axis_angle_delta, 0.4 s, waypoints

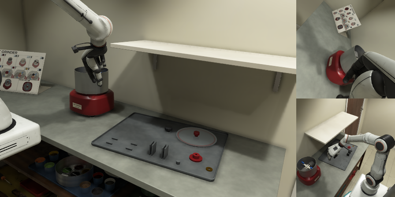R 535 -36 1051, 25 -7 -97, 37 93 3, 20, tips 21 37 177, 23 96 178, 8 61 105, -14 57 93, -31 55 85. Base. Camera -279 -826 1355, 81 49 -32, 54 -84 5

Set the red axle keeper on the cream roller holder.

position: -1.4 -13.9 -5.7; rotation: 0.19 0.30 -0.94 13.4; gripper: 1.9; thumb: 0.0 0.0 0.0; index: -0.1 -0.1 0.0; middle: 0.0 0.0 0.0; ring: 0.0 0.0 -0.1; little: 0.0 0.0 0.0
base: 0.0 0.0 0.0
